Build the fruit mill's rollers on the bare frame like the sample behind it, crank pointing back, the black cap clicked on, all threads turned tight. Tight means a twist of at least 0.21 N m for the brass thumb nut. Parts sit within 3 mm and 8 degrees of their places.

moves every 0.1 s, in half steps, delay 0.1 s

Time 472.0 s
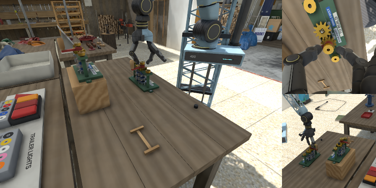C531 R504569455500600500599500512038t500469676i530622659m500530678r470623658e575417496

hold
R500500500500500500500
hold
hold
R501500498500502500500t500501500m500498500
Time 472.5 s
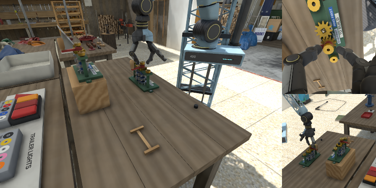C531 R504569455500600500599500516038t500469676i530625657m500530678r470623658e575417496

R503500499500504500500t500505500m500495500
R500500500500506500500m500495500
R500498500500506500500t500505500m500495500
R500500500500506500500t500499500m500495500
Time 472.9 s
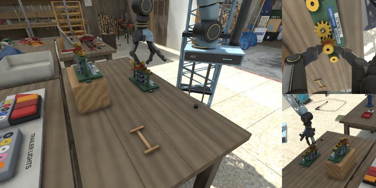C531 R504569455500600500599500513031t500472676i530625657m500526678r470623658e575417496

R502500501500508500500m500495500
R502500501500526500500m500495500
R499500502500546500500t500504499m500496499r500501499
R497500501500568500500t500510498i500496504m500490496r500498501
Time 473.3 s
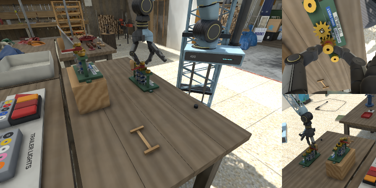C531 R504569455500600500600500504028t500470676i530625657m500521679r470623658e575417495

R498500499500582500500t500515496i500493506m500482493r500494505
R500500500500588500500t500514496i500493506m500480492r500492506
R500498500500588500500t500514496i500492506m500479492r500493505
R500498500500588500500i500492506r500495503
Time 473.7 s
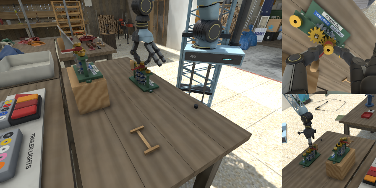C531 R504569455500600500587500451023t500474676i530619662m500520678r470614666e576417494

R500500500500588500500i500492506r500499501
R499500502500588500500i500492505
R499498502500590500500t500513495i500492505r500503498
R499498502500590500500
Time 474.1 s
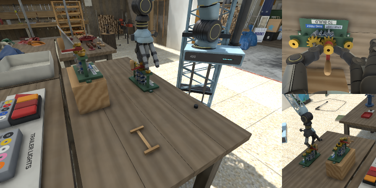C531 R504569455500600500541500409022t500475676i530609669m500520678r470607671e577417491

R499500502500588500500i500494504
R501500503500588500500
R502498501500588500500
R502498501500584500500t500512496i500500499r500502499
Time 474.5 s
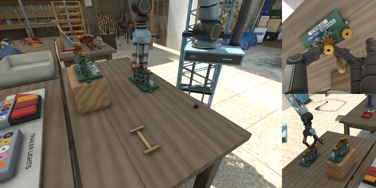C531 R504569455500600500479500402022t500475675i530602674m500521678r470606672e578417489

R501498503500554500500
Ri500500499
Ri500496502m500478491
Ri500494503
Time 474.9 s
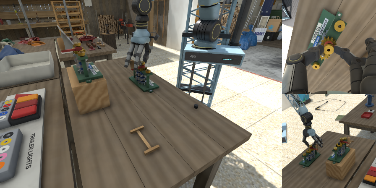C531 R504569455500600499442499419022t500475675i530601673m500521678r470607671e579417488

hold
Rt500509497i500498501m500483494
Rt500503499i500501499m500494498
R502498501502492501500t500499500i500503499m500501500
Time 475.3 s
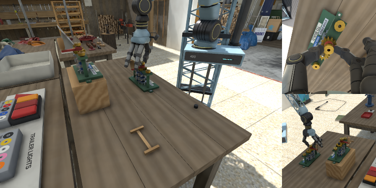C531 R504569455500600499442499418023t500475675i530596676m500521679r470608670e579417488

R502500501502468501500
R500500500501444498500t500499500
R500500500501426498500t500499500m500500499
R500500500500416500500t500497500m500502500
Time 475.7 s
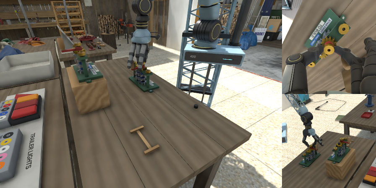C531 R504569455500600500466500406027t500474676i530599675m500524679r470608670e578417488

R502500501500412500500t500493500i500508495m500506499r500505496
R502500501500412500500t500493500i500514491r500509494
R500500500500412500500t500496500i500516490m500503500r500513490
R500500500500410500500t500501500i500516489m500501500r500511491
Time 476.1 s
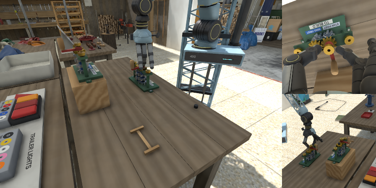C531 R504569455500600500528500404038t500467676i530609669m500529678r470614666e577417491

R500500500500410500500t500502500i500512491r500508493
R500500500500412500500i500507494
R501500498500412500500i500504496
R501500498500412500500r500502499
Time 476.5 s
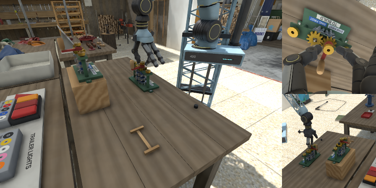C531 R504569455500600500580500440037t500469676i530622659m500529678r470623658e576417493

R500500500500412500500i500504496
R502500501500412500500
R502500501500418500500
R500500500500446500500
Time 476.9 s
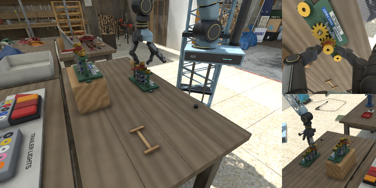C531 R504569455500600500600500499037t500469676i530622660m500529678r470624658e575417495

Rr500502498
hold
hold
R500500500500502500500t500503500i500503497m500496500r500502498
R500500500500504500500t500505500m500495500
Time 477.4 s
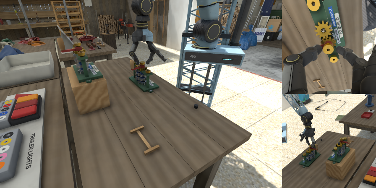C531 R504569455500600500599500516037t500469676i530622660m500529678r470623659e575417496

R500500500500506500500m500495500r500502498
R500498500500506500500t500505500m500495500
R500498500500506500500t500499500m500495500
R502500501500508500500t500499500m500495500
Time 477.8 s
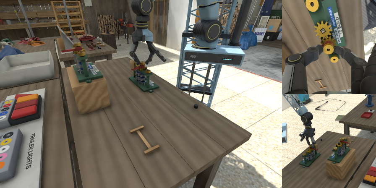C531 R504569455500600500599500512028t500473676i530621660m500524678r470622659e575417496

R502500501500524500500m500495500
R500500500500546500500t500506499i500503498m500494498r500502498
R498500499500568500500t500512497i500499501m500488495r500498502
R498500499500582500500t500516495i500494504m500481492r500494505
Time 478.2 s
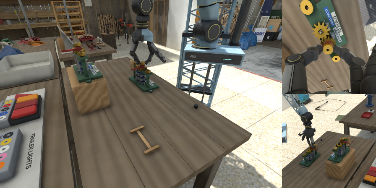C531 R504569455500600500600500495025t500472676i530622660m500520678r470622660e575417495

R500500500500588500500i500492506m500481492r500492506
R499500502500590500500t500515495i500492506m500480492r500492506
R499500502500588500500t500514495i500492505r500494504
R500498500500588500500i500492505r500498501
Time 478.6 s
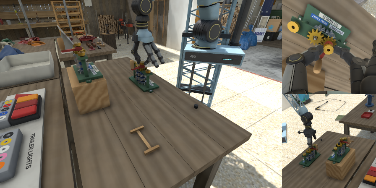C531 R504569455500600500579500438022t500475676i530614665m500520678r470611668e576417493

R502498501500588500500i500492505
R501500503500590500500i500492505r500503498
R501498503500590500500i500492505
R501498503500588500500i500492504m500479492r500504497
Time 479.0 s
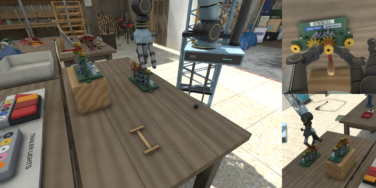C531 R504569455500600500526500404022t500475676i530605671m500520678r470604673e577417491

R501500503500588500500
R502500501500588500500
R502498501501584498500t500513496i500497501
R502498501501554498500
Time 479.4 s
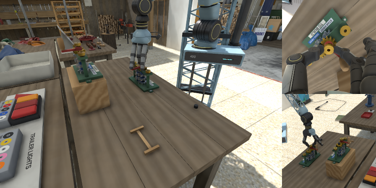C531 R504569455500600500464499407022t500475675i530597675m500521678r470602674e578417488

hold
hold
hold
Rt500506498m500489496r500503498
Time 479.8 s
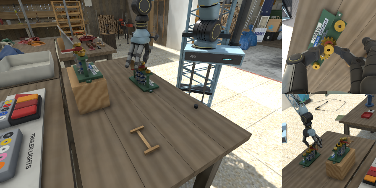C531 R503569455500600500442500418022t500475676i530595676m500521678r470602674e578417487

R502500501500492500500t500500499m500499500r500501500
R502500501500468500500t500499500m500501500
R502500501500444500500r500501499
R502500501500426500500t500499500
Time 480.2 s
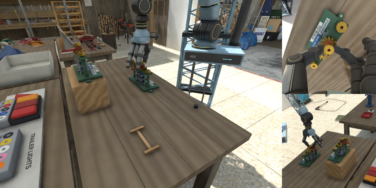C531 R504569455500600500454500411026t500474676i530595676m500523679r470602674e578417488

R500500500500416500500t500498500i500502499m500501500
R500500500500412500500t500494500i500507497m500505499r500506497
R500500500500412500500t500493500i500518490m500507499r500514491
R502498501500412500500i500520488m500505500r500517488
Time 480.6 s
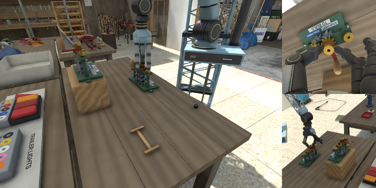C531 R504569455500600500513500401032t500470676i530599674m500526678r470605672e577417490

R502498501500410500500t500499500i500518488m500502500r500514490
R500500500500410500500t500501500i500513490r500509492
R500500500500412500500i500508493m500499500r500506495e491500516
R500500500500412500500i500505496r500505496
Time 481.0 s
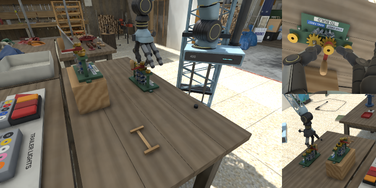C531 R504569455500600500570500428039t500468676i530621660m500530678r470621660e576417492

R500500500500412500500
R501500498500412500500i500501499
R501500498500412500500
R502500501500418500500
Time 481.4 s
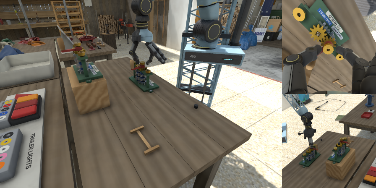C531 R504569455500600500599500484037t500468676i530624658m500529678r470624658e575417495

R500500500500446500500
R500500500r500501499
hold
hold
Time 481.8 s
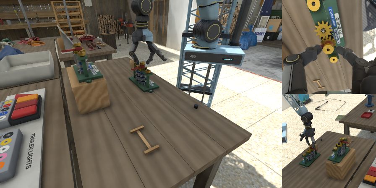C531 R504569455500600500599500516037t500468676i530624657m500529678r470624658e574417496

R500500500500502500500t500502500m500498500
R500500500500504500500t500505500m500495500
R500500500500506500500m500495500
R500500500500506500500t500505500m500495500
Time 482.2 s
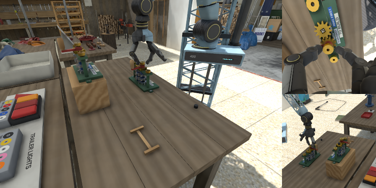C531 R504569455500600500599500514032t500471676i530624657m500526678r470623658e574417496

R500500500500506500500t500500501m500495500
R500500500500508500500t500499500m500495500
R502500501500526500500m500495500
R500500500500546500500t500505498i500500501m500495498r500501499
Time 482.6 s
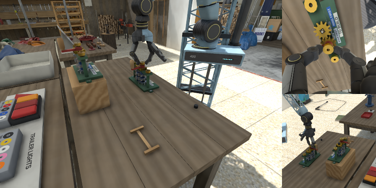C531 R504569455500600500600500508027t500471676i530624657m500522678r470623658e574417496

R500500500500568500500t500511497i500496504m500489496r500498502
R498500499500582500500t500516495i500493506m500482492r500494505
R500498500500588500500i500493506m500481492r500491507
R500498500500588500500t500515495i500492506m500480492r500491507
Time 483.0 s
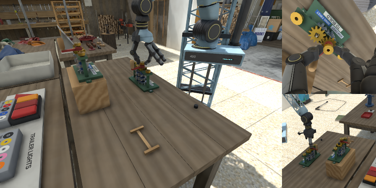C531 R504569455500600500591500459024t500474676i530620661m500521678r470618663e575417494

R500498500500588500500i500492506r500494504
R500498500500588500500i500492506r500497502
R500498500500588500500i500492505
R499498502502590501500i500492505
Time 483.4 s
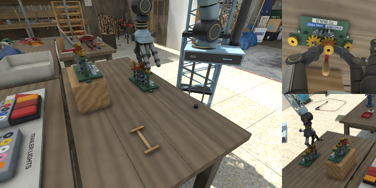C531 R504569455500600500549499413023t500474676i530611668m500520678r470606672e576417492

R499498502502590501500i500493504
R501498503500588500500i500493504
R501498503500588500500
R501498503500588500500
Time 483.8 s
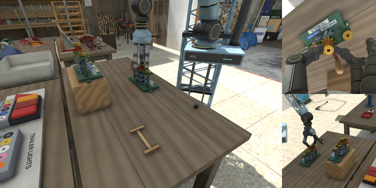C531 R504569455500600500487500401023t500475676i530602673m500521678r470606672e577417490

R500498500500584500500t500513496i500497501r500502499
R502498501500554500500
Ri500497501
Ri500496501m500478491
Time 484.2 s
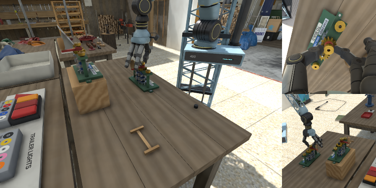C531 R504569455500600499442500418023t500475676i530598675m500521678r470607671e578417488

hold
Rt500510497i500499500m500484494
Rt500503499i500502500m500494498
R501498503500492500500t500499500i500503499m500501500
R502500501500470500500
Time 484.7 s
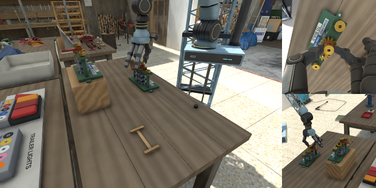C531 R504569455500600500443500418025t500474676i530596676m500522678r470607671e578417488

R500500500500446500500t500499500
R500500500502426501500t500499500m500500499
R500500500502416501500t500497500m500502500
R503500499500410500500t500495500i500509495m500506500r500505496
